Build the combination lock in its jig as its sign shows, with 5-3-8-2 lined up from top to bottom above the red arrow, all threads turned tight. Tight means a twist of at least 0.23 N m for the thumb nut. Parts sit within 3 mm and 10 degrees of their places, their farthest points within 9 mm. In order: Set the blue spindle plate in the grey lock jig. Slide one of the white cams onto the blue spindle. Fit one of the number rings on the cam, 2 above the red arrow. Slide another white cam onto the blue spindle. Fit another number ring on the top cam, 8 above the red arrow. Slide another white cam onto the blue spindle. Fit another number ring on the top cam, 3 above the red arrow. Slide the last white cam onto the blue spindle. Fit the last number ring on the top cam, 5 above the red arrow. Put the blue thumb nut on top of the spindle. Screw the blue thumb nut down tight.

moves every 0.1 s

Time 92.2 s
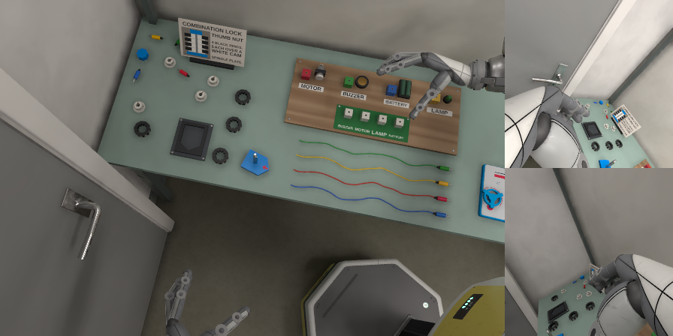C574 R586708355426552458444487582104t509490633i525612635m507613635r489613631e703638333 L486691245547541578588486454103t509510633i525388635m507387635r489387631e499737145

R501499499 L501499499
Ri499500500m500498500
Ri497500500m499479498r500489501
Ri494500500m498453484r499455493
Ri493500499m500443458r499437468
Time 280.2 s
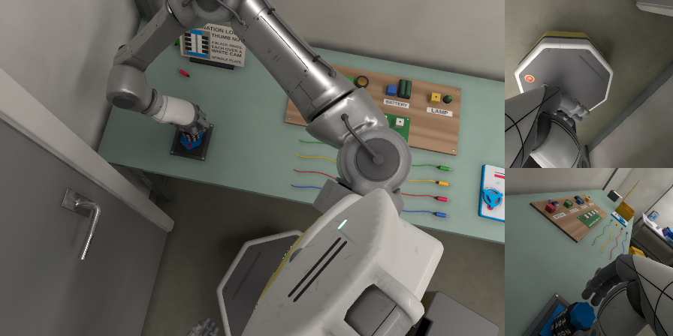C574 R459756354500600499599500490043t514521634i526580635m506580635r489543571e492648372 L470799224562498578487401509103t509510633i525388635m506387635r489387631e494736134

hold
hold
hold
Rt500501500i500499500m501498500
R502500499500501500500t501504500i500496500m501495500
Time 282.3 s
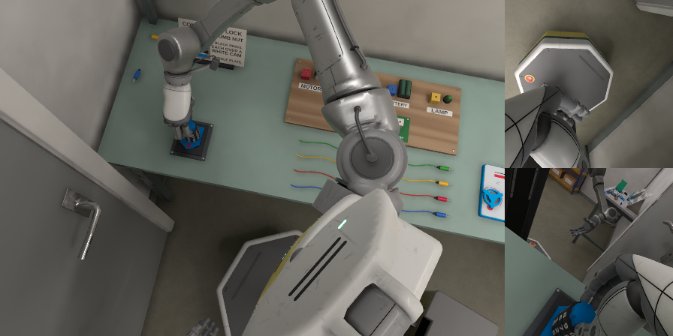C574 R459756354501600501473501404025t515529634i525571635m507570635r489544563e524651389 L470799224562499578487401509103t509510633i525388635m506387635r489387631e494737134

R502500499500550501500t504538484
R502500499500547501500t504537484r500501498
R502500499500539501500t504538484
R502500499500531501500t504538483r500502499
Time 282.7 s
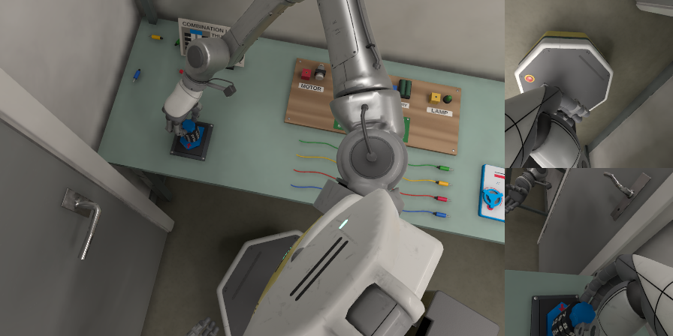C574 R459756355501600500422500438025t515529634i525571635m508570635r489545561e537649392 L470799224562498578487401509103t509510633i525388635m506387635r489387631e494737134

R502500499501527501500t504538483
R502500499501526501500t504538483
R502500499500525500500t504538484
R502500499500525500500t504538484
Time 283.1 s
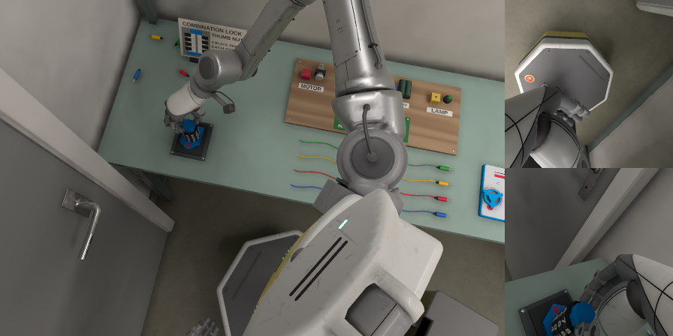C574 R460756355500600499404500470025t515529634i526571635m508571635r489547561e540647392 L470799225562498578487401509103t509510633i525388635m506387635r489387631e494737134

R501500498501524500500t504538484
R501500498501522500500t504538484i497481494
R501500498500520500500t503538484
R501499498500519500500t503538484e499508501
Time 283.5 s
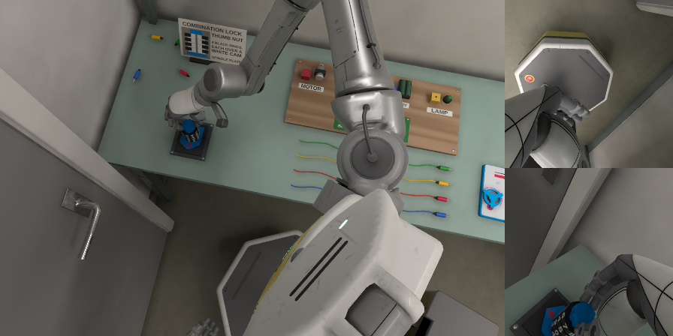C574 R460756355500600499400500501025t515529634i526571635m508571635r489547561e539647392 L470799225562498578487401509103t509510633i525388635m506387635r489387631e494737134

R501500498501518500500t503538483
R501500499501516500500t503538483
R501500498501513500500t503538483
R501500497500510500500t503537484i497480493m498483493
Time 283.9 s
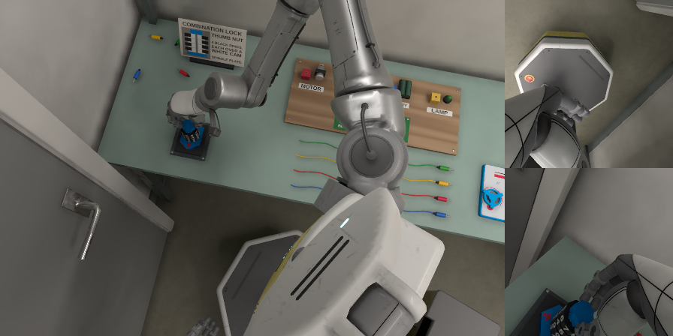C574 R460756355500600500402500522024t515530633i526572635m507569634r489547561e539650392 L470799225562498578487401509103t509510633i525388635m506387635r489387631e494736134

R501499497500506500500t503537484
Rt503537484m499485494
Rt503537484
Rt503537483
Rt502529490i497484495m500489496
Rt500510498i499494499m500496499
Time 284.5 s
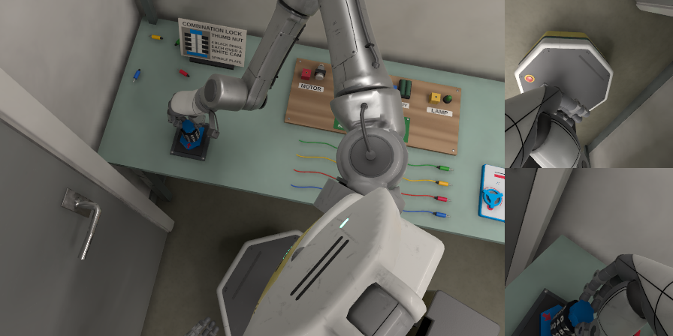C574 R460756355500600500403500525024t515530633i527572635m506568634r489547561e538650392 L470799225562499578487401509103t509510633i525388635m506387635r489387631e494736134

Rt500499500i499500500m500500499
Ri500501500m500500499
Rt500500499m500501500
Ri500501499
Rt500499500i500503500m500503500
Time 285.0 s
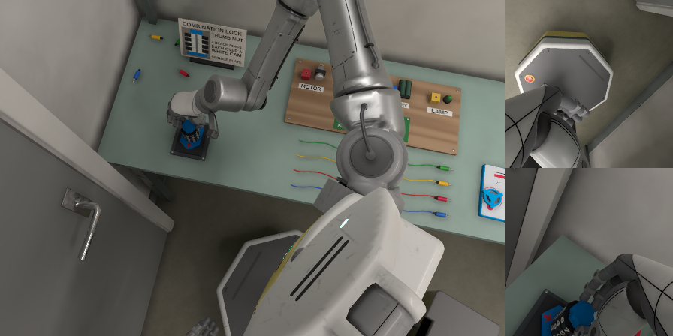C574 R460756355500600500403500525029t515527633i527574635m506570634r489547561e538651392 L470799225562499578487401509103t509510633i525388635m506387635r489387631e494736134

Rt499495500i499507500m500508500r500499503
Rt499492500i499508500m500511500r500499506
Rt499495501i499504500m501509501r500499506
Rt500499501m501503501r500499506
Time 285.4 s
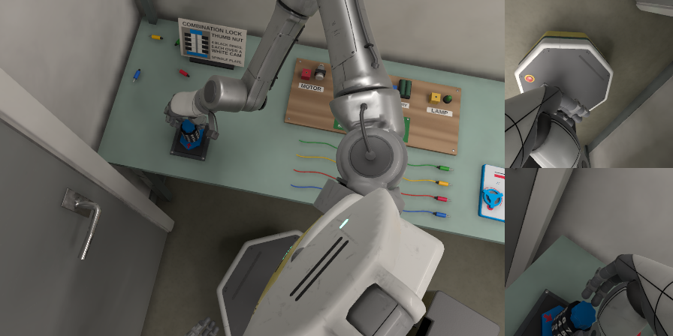C574 R460756354500600500403500525045t514520634i526581635m506581635r489545566e538651392 L470799225562498578487401509103t509510633i525388635m506387635r489387631e494736134

Ri500499500r500498505
hold
Rm500499500
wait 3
R500499500500499500500
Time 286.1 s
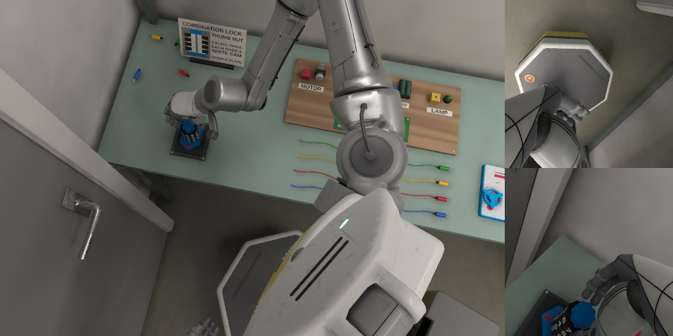C574 R460756355500600500403500525043t514521634i526580635m507580635r489543571e538651392 L470799225562498578487401509103t509510633i525388635m506387635r489387631e494736134

R500499500500498500500
R501499499500497500500
R501498499500494500500
R501497500500490500500
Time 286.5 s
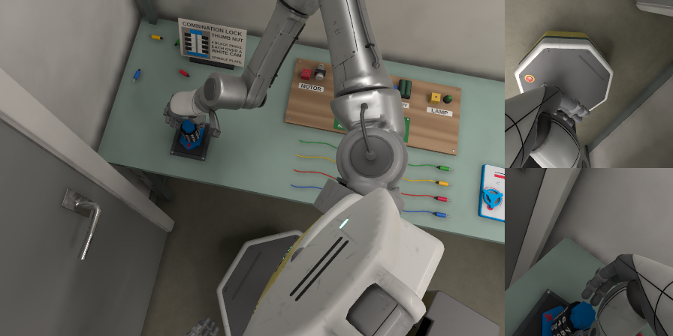C574 R460756354500600500402500518043t514521634i526580635m507580635r489543571e539650392 L470799225562498578487401509103t509510633i525388635m506387635r489387631e494736134

R501498500500481500500
R502499500500473500500
R502499500500472500500
R501499500500476500500
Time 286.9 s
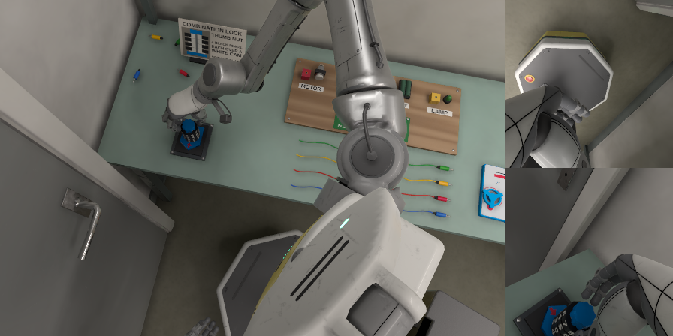C574 R460756355500600501402501482043t514521634i526580635m507580635r489543571e541648392 L470799225562499578487401509103t509510633i525388635m506387635r489387631e494736134

R501499500499486500500
hold
hold
hold
Rt500502500i500499500m500498500
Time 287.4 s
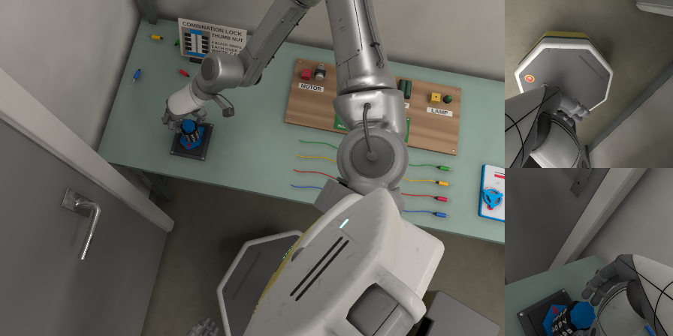C574 R460756355500600500403500474043t514521634i526580635m507580635r489543571e542647392 L470799225562499578487401509103t509510633i525388635m506387635r489387631e494736134

R500500499t501505500i500496500m500495500
R500499499500501500500t501505500i500496500m500495500
R500499499500502500500t501505500i500496500m500495500
R500499499501503501500t501505500i500496500m500495500
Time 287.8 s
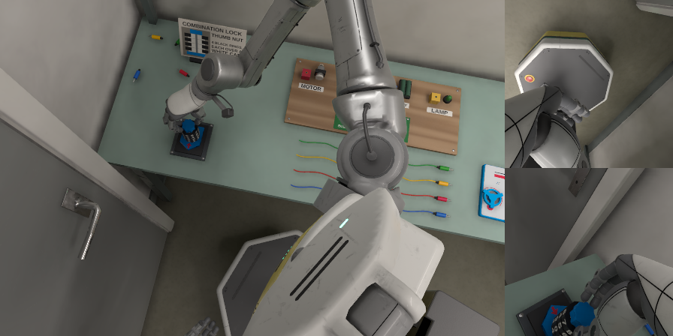C574 R460756355500600500403500476032t515527634i526576635m507574635r489543571e541647392 L470799225562499578487401509103t509510633i525388635m506387635r489387631e494736134

R500500499501504501500t501504500i500496500m500495500
R501500499500508500500t500500499i500496500m500499500
R501500499500512500500i500496500
R501500499500515500500t501510498i499498499m500495498e497502500
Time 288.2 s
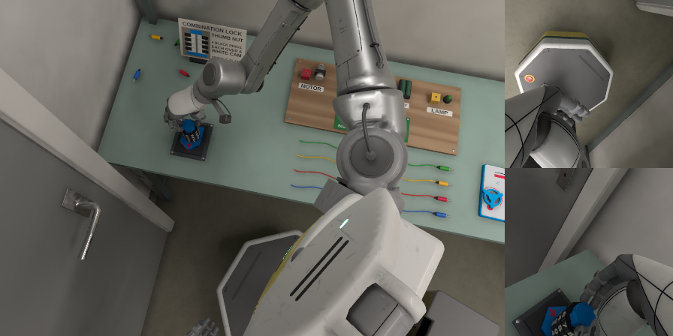C574 R460756354500600500401500489029t515527634i526572635m507573636r489543571e542649392 L470799225562499578487401509103t509510633i525388635m506387635r489387631e494736134

R501500499500517500500t503526493i498491497m499487495r500500498
R500500500500517500500t504537486i498484495m499481492r500500497
R500500499500517500500t504538485i498483495m499480492r500500497
R500500499501518500500t505541482i497481494m499480491r500500497
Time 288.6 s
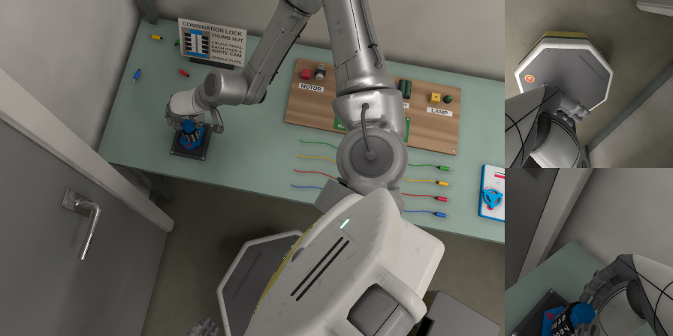C574 R460756355500600500401500515025t515529634i527571635m507571635r489543568e540650392 L470799225562499578487401509103t509510633i525388635m506387635r489387631e494736134

R500501499501518500500t505541482r500500497e489506499
R500501498500515500500t505540482m499482492r500500497
R500501497500511500500t505540482i496480493r500501497
R500501497t505540482m500484493r500501497
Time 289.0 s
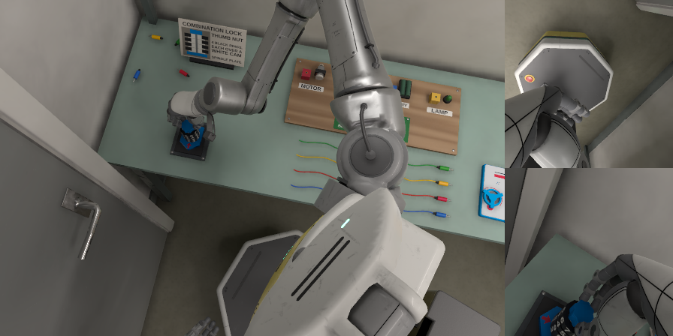C574 R460756355500600500405500533024t515531634i527572635m506569634r489544564e538652392 L470799225562499578487401509103t509510633i525388635m506387635r489387631e494736134

Rt504540483r500501497
Rt504539483
Rt504540483r500501498
R500499499500500500500t504540483
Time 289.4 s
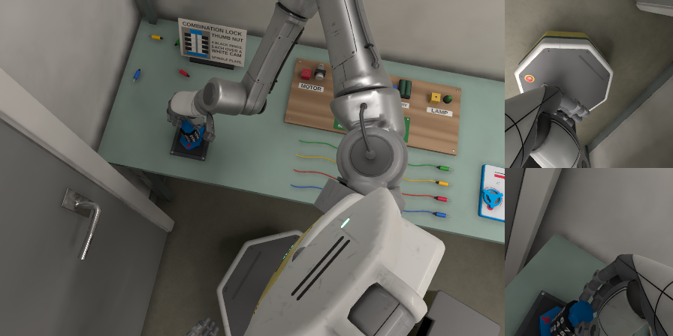C574 R460756355500600500405500533024t515531634i527572635m507569634r489545561e538652392 L470799225562499578487401509103t509510633i525388635m506387635r489387631e494736134

Rt504540482r500502499
Rt504539482
Rt504539482
R501499499500500500500t504539482i496479492
Rt504539483
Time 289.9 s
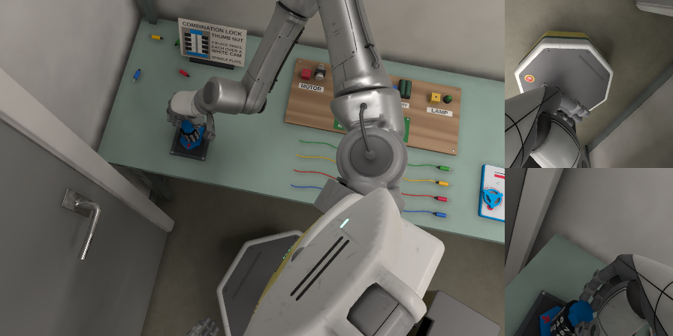C574 R460756355501600500405501531023t515531634i527573635m507569635r489547560e538651392 L470799225562499578487401509103t509510633i525388635m506387635r489387631e494736134

R500499499t504539483
Rt504539483
R501499499500500500500t504539483
Rt504539483
Rt504539483
Rt504538483
Rt504538483i495478492
Rt502523493i497487497m500491497
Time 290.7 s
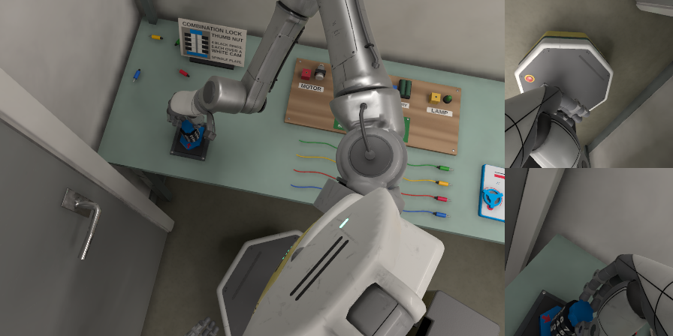C574 R460756355501600500405501530023t515531634i527573635m507569635r489547560e538651392 L470799225562499578487401509103t509510633i525388635m506387635r489387631e494736134

Rt500502500i500499500m500499500
Rt500499500i501500500m500501500
Ri500501500
Rt500501499m500500499
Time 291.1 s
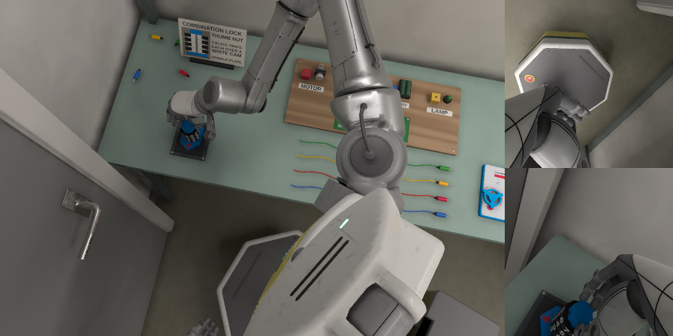C574 R460756355501600500405501531028t515528634i527575636m507571635r489547560e538651392 L470799225562499578487401509103t509510633i525388635m506387635r489387631e494736134

Rt500500499i500501500m500501500
Rt500497500i500504500m500504500
Rt499492500i499509499m500509500r500498505
Rt499492500i499507500m500510500r500497507
Rt499496500i499503500m500505500r500497507
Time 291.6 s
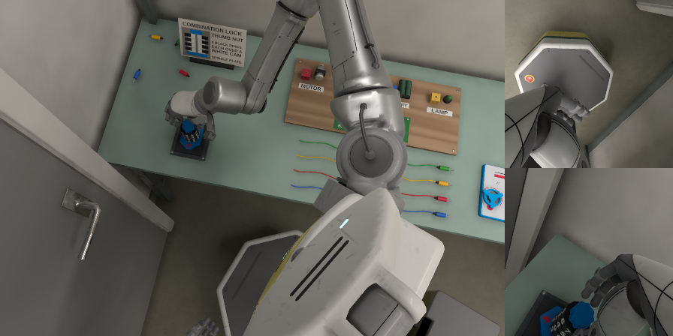C574 R460756355501600500405501531043t514522634i527582635m507579635r489545564e538651392 L470799225562498578487401509103t509510633i525388635m506387635r489387631e494736134

Ri499499500r500499506
Ri499497500
Rr500500503
Rt500501500i500499500
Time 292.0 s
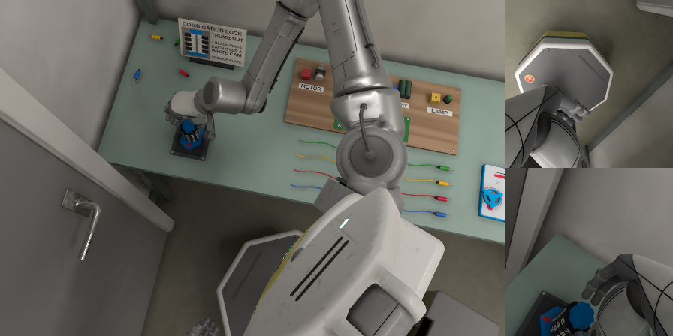C574 R460756355501600500405501531043t514521634i525580635m507581635r489543571e538651392 L470799225562498578487401509103t509510633i525388635m506387635r489387631e494736134

hold
hold
R500490499500503501500t499496500i500504500m500503500
R499480498500504501500t499494500i500507500m500506500
R500471497500503500500
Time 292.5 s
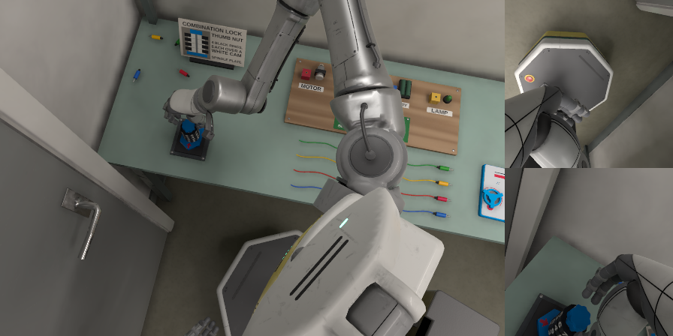C574 R460752355500600500406500534049t513518634i526584635m507584635r489543571e539649392 L470799225562498578487401509103t509510633i525388635m506387635r489387631e494736134

R500466498i500503500e505474498
R500463499501500500500e506470497
R501463500501499500500
R501469499
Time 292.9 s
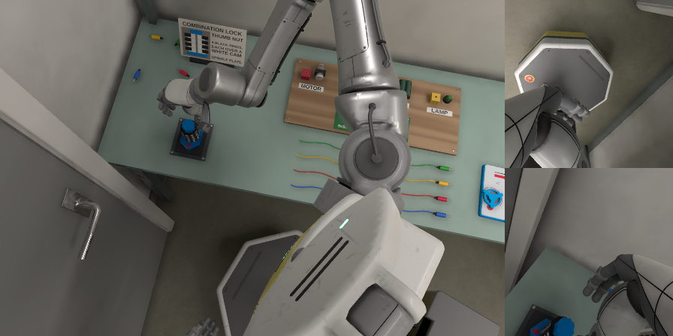C574 R459737354500600500406500535055t513516634i526587635m507587635r489543571e542638391 L470799225562498578487401509103t509510633i525388635m506387635r489387631e494736134

R501478499500499500500
R500488500
hold
hold
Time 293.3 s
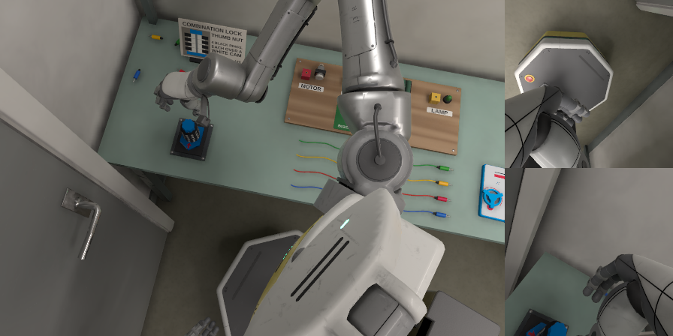C574 R459731354500600500406500534055t513515634i526587635m507587635r489543571e545634390 L470799225562498578487401509103t509510633i525388635m506387635r489387631e494736134

R501500499
hold
hold
hold
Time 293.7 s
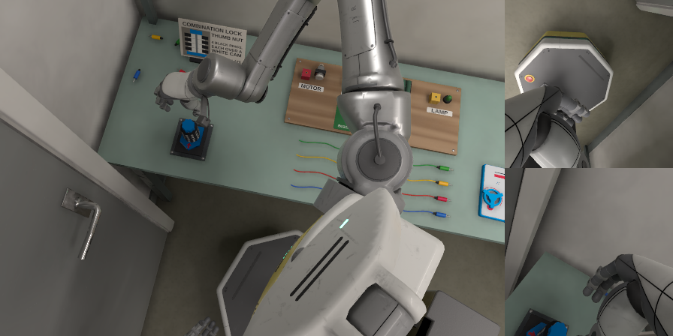C574 R459731354500600500406500534055t513515634i526587635m507587635r489543571e545634390 L470799225562498578487401509103t509510633i525388635m506387635r489387631e494736134

hold
hold
hold
hold
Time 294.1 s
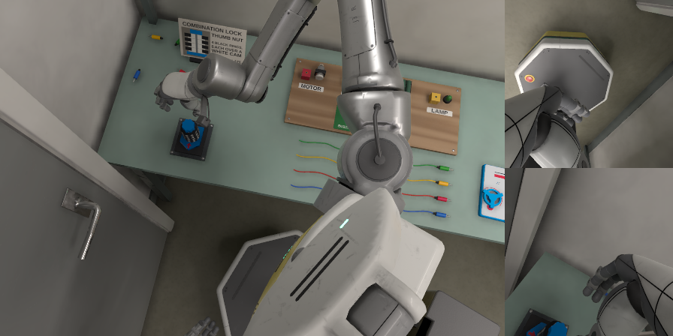C574 R459731354500600500406500534055t513515634i526587635m507587635r489543571e545634390 L470799225562498578487401509103t509510633i525388635m506387635r489387631e494736134

done
